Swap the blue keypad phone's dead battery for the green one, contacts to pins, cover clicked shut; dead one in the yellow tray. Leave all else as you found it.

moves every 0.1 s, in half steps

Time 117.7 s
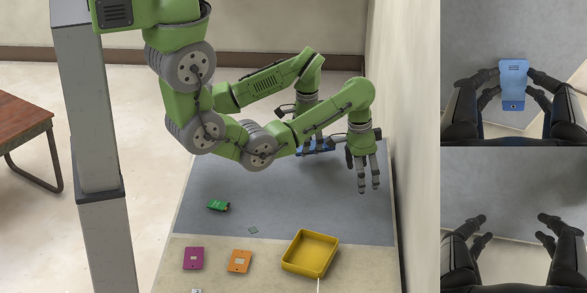C533 R581781634511599503487498599085t518447647i518547647m482547647r482453647e508728594 L548780670502600500477501597041t518528646i518471646m482472646r482529646e475742670

R472496532501490490500t500508500i500488491m500489491r500511491 L462492555502500504500
R472500532501490490500t500509499i500488485m500488485r500512485 L474494538
R474506530501488490500t500509495i500488488m500489488r500511488 L486496519
R475512529499490492500t500509492i500491493m500491493r500509493 Lt500475491r500463484
R481520518500494494500t500509489i500497498m500497498r500503498 L497500500
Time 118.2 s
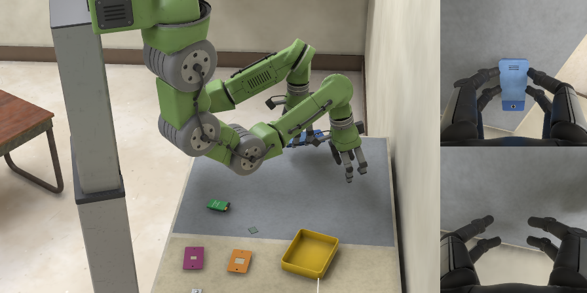C533 R575783643520598504477500597051t518461640i518529631m482529631r482471631e501731594 L543779677500600500477500597041t518528646i518471646m482472646r482529646e471743672

R492522506t500511489i500497500m500497500r500503500
R497514500t500510492m500498500r500502500
Rt500504500i500495498m500495498r500505498
Rt500503502i500487495m500487495r500513495
R497498500t500500499i500501500m500501500r500499500
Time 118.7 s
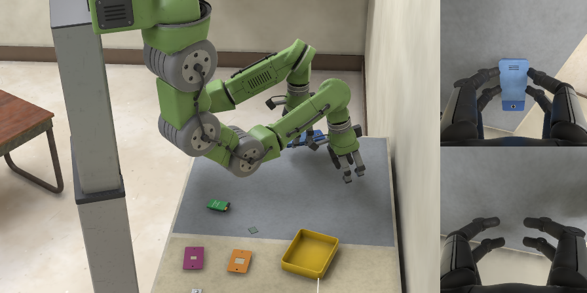C533 R574786643520598505477500597032t518472634i518520628m482520628r482480628e500732594 L543779677500600500477500597041t518528646i518471646m482472646r482529646e471743672

Rt500501497
hold
Rt500501499i500503501r500497501
L498500496
hold
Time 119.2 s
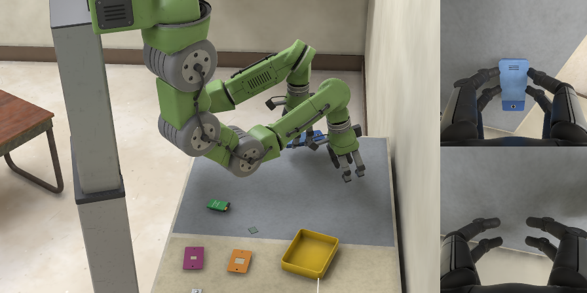C533 R574786643520598505477500597038t518473631i518527631m482527631r482473631e500732594 L543780677500600500477500597041t518528646i518471646m482472646r482529646e471743672

L498498499
hold
hold
R509494489499496504500t500495500i500505500m500505500r500495500 L510502480500504500500
R520490477498494509500t500491505i500511507m500510507r500489507 L523508456501510498500
R529486467497490516500t500488511i500515514m500515514r500485514 L536512435500514497500
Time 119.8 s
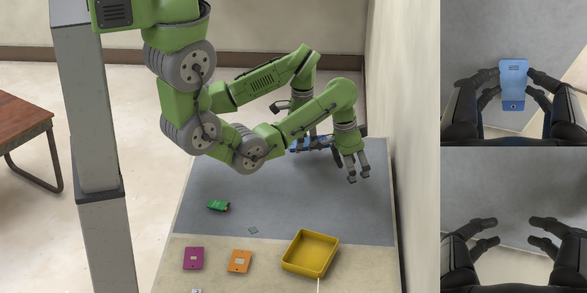C533 R577785640515599504474500596052t518467634i518534635m482534635r482466635e503731594 L546781671500600501482499598041t518528646i518471646m482472646r482529646e473743671

R535484464495488517500t500484515i500515514m500515514r500485514 L542516422500516497500
R535482464495488517500t500484510i500517508m500517508r500483508 L546516415500516497500
R529484467497490516500t500483505i500515503m500515503r500485503 L546516415500516497500
R522486474498492511500i500510501m500510501r500490501 L538514427500514497500
R515490483498494509500 L527512442498512496500
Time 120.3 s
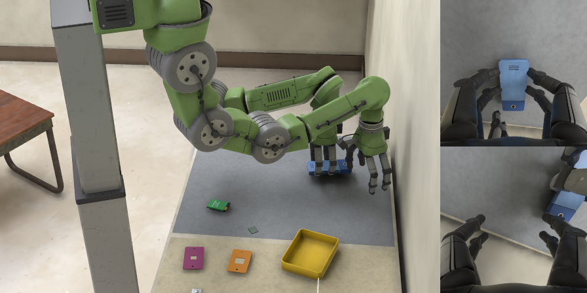C533 R585781632501600502464498593098t518443647i518557647m482557647r482443647e515724595 L559786650501600501496499600041t518528646i518471646m482472646r482529646e483740665

R505500491 L519512461498508496500
R500512497 L508514475498504499500
R497520500 L502516486498502499500
R497524500 L501516490
R499522502 L500510494
